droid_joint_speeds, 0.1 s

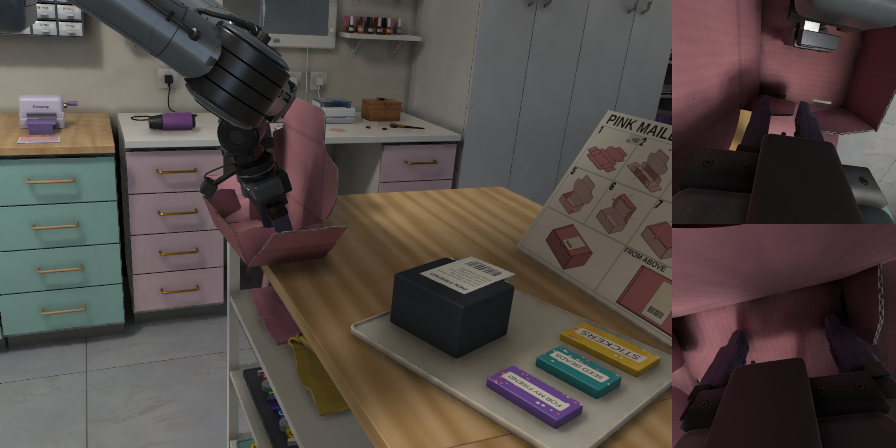R joints 57 18 -87 90 -70 -49 149, 462 -30 879, 34 1 -94, 3 -100 0, 93. L joints 77 33 -104 106 -60 -23 66, 449 100 931, 19 -15 -97, -98 1 -19, 31. Torso joints 531. Base. Camera 162 -1034 1276, 35 87 -33, 93 -36 6

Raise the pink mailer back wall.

[0.00, 0.00, 0.00, 0.00, 0.00, 0.00, 0.00, 0.00, 0.01, -0.02, -0.02, 0.05, -0.02, -0.14, 0.02, 0.67, 0.000, 0.000, 0.000, 0.00]
